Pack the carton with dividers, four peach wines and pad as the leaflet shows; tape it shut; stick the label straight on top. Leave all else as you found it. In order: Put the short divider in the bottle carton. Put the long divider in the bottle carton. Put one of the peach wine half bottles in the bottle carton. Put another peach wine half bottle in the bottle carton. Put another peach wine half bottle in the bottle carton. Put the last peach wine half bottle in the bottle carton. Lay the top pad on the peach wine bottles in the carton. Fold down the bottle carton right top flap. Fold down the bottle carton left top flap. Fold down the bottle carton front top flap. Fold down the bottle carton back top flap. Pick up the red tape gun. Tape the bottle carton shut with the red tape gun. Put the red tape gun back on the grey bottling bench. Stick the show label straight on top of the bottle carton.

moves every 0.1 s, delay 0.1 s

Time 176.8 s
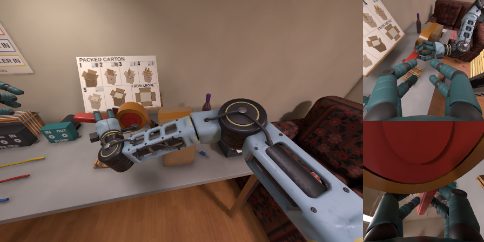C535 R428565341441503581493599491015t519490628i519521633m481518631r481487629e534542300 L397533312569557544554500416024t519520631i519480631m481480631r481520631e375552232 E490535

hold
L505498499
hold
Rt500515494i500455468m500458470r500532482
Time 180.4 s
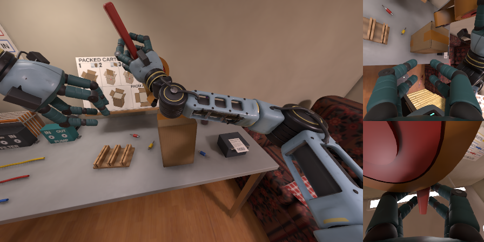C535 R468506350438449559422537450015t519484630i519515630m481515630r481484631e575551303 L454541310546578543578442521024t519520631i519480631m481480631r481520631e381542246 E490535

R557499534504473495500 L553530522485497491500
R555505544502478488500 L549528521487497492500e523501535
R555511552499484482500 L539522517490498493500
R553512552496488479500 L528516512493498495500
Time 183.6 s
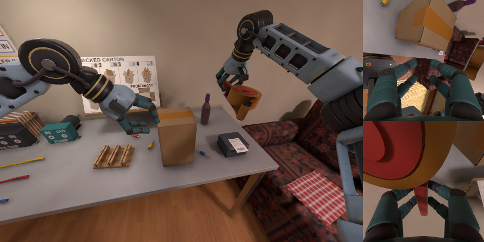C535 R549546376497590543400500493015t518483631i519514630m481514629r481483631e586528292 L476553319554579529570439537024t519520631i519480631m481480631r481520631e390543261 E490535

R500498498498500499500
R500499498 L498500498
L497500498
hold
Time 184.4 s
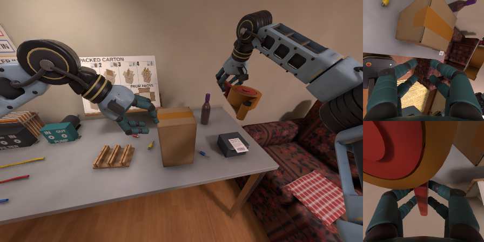C535 R549546376497591542400500493015t518483631i519514630m481514629r481483631e586528292 L475553319554579529570439537024t519520631i519480631m481480631r481520631e390543261 E490535

B508499507
B518497515
R499500501 B529496524
B538496532
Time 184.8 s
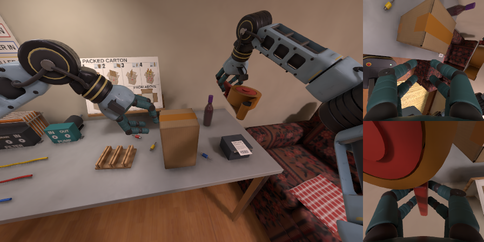C535 R549545376497591542400500493015t518483631i519514630m481514629r481483631e585529294 L475553320554579529570439537024t519520631i519480631m481480631r481520631e390543263 E490535

B545495538
B550494542
B553494544
Rt500526486i500463475m500467480 B554495545
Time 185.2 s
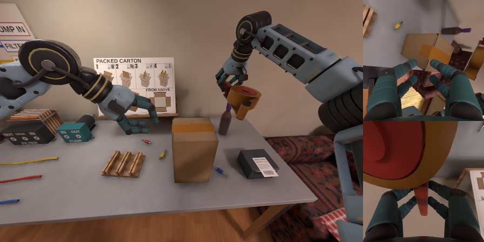C535 R549546376497591542400500493015t518483631i519514630m481514629r481483631e585528292 L475553319554579529570439537024t519520631i519480631m481480631r481520631e390543261 E490535

B552495543
B547495540
Rm500466479r500540474 B540495534
B533496528
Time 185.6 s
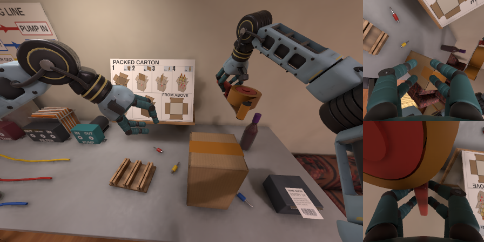C535 R550546375497591542400500493015t518483631i519514630m481514629r481483631e586528291 L475554318554579528570439537024t519520631i519480631m481480631r481520631e390543260 E490535

B524497520
B513498511
hold
hold
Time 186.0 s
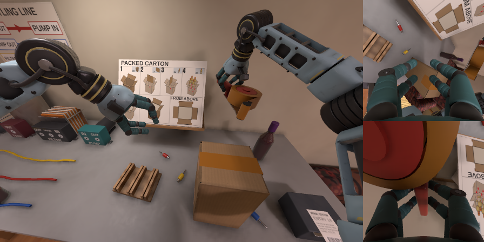C535 R550546375497591542400500493015t518483631i519514630m481514629r481483631e586528291 L475553318554579529570439537024t519520631i519480631m481480631r481520631e390543260 E490535

hold
hold
hold
hold
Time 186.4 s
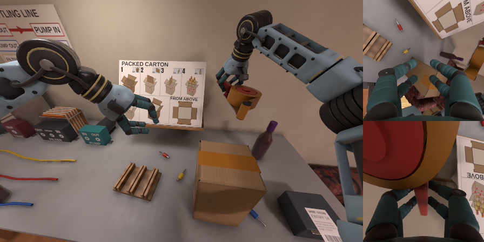C535 R549546376497591542400500493015t518483631i519514630m481514629r481483631e585528292 L475553319554579529570439537024t519520631i519480631m481480631r481520631e390543261 E490535

Rm500467480r500540473
hold
hold
hold
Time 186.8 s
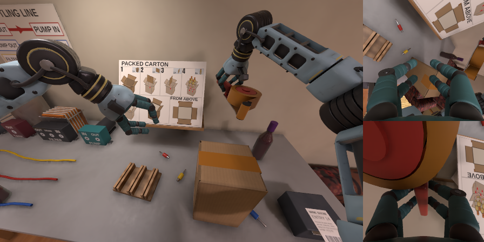C535 R549546376497591542400500493015t518483631i519514630m481514629r481483631e586528292 L475553319554579529570439537024t519520631i519480631m481480631r481520631e390543261 E490535

hold
R500507498
R501517497
R502534497t500527485i500463475
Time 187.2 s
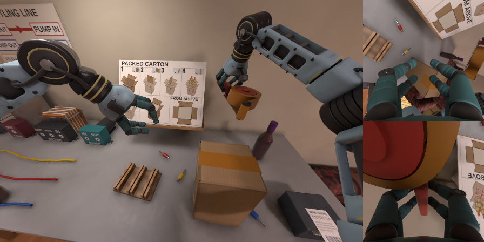C535 R550548376497591542400500493015t518483631i519514630m481514629r481483631e587529292 L475553319554579529570439537024t519520631i519480631m481480631r481520631e390543261 E490535

R503547497
R503558496
R503564496
R503567495
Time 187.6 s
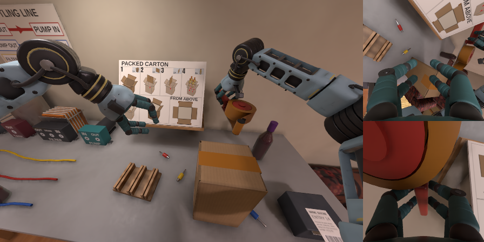C535 R550567375498591542400500493015t519483631i519514630m481514629r481483631e594537291 L475553319554579529570439537024t519520631i519480631m481480631r481520631e390543261 E490535

R504568495
R504568496e512524497
R504568496e509520497
R503565496
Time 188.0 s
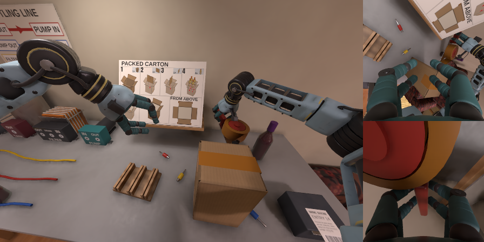C535 R552592375497591542400500493015t519483631i519514630m481514629r481483631e599546290 L475553319554579529570439537024t519520631i519480631m481480631r481520631e390543261 E490535

R503560496
R502553497m500467481
R501547497
R500538498
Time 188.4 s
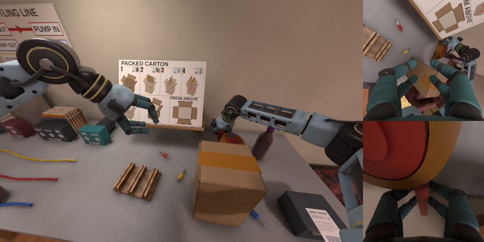C535 R553612374497591542400500493015t519483631i519514630m481514629r481483631e600552290 L475553319554579529570439537024t519520631i519480631m481480631r481520631e390543261 E490535

R500530498
R500522498
R500517498
R499513498
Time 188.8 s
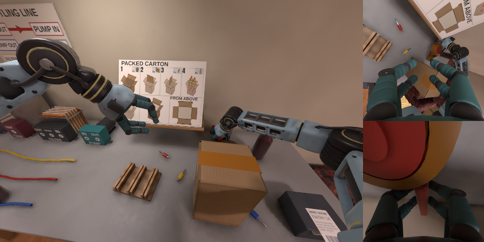C535 R553622374497591542400500493015t519483631i519514630m481514629r481483631e599556291 L475553319554579529570439537024t519520631i519480631m481480631r481520631e390543261 E490535

R499510498
R500506498
R500503498
hold
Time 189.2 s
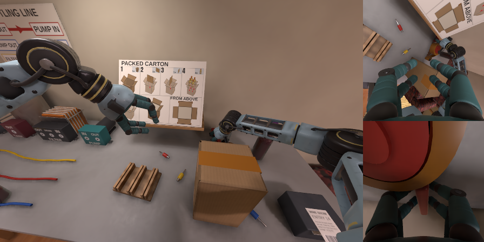C535 R553625374497591542400500493015t519484630i519515630m481515630r481484631e599557291 L475553319554579529570439537024t519520631i519480631m481480631r481520631e390543261 E490535

hold
hold
R500499499501501500500t500520490i500470483m500473486r500531482
Rt500507498i500489496m500490497r500512496
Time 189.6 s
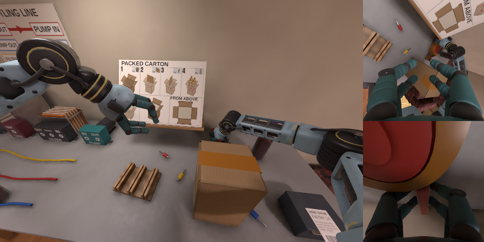C535 R553625374498591542400500493015t519484630i519515630m481515630r481484631e599557292 L475553319554579529570439537024t519520631i519480631m481480631r481520631e390543261 E490535

Rt500499500i500501500m500501500r500499500
Rt500497500i500503500m500503500r500497500
Rt500495500i500504500m500504500r500495500
Rt500493500i500508500m500507500r500492500
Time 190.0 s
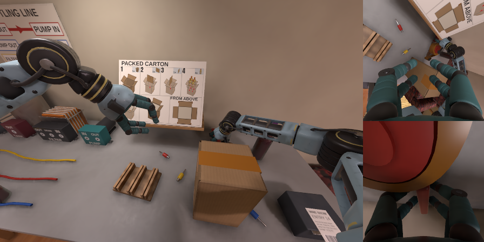C535 R553625374498591542400500494022t519480631i519518631m481519630r481481631e599557292 L475553319554579529570439537024t519520631i519480631m481480631r481520631e390543261 E490535

Rt500495500r500494500
Ri500505500
hold
hold
